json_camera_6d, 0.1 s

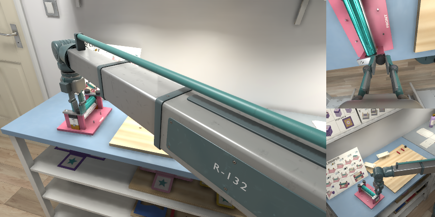R -332 0 767, -4 85 52, 93 22 -29, 24. Base. Camera 529, 5 -85 -52
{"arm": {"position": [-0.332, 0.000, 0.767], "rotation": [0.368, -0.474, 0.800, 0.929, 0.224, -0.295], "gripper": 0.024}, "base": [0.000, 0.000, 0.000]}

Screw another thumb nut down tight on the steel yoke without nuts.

{"arm": {"position": [-0.332, 0.001, 0.767], "rotation": [0.834, -0.258, 0.487, 0.550, 0.450, -0.703], "gripper": 0.014}, "base": [0.000, 0.000, 0.000]}
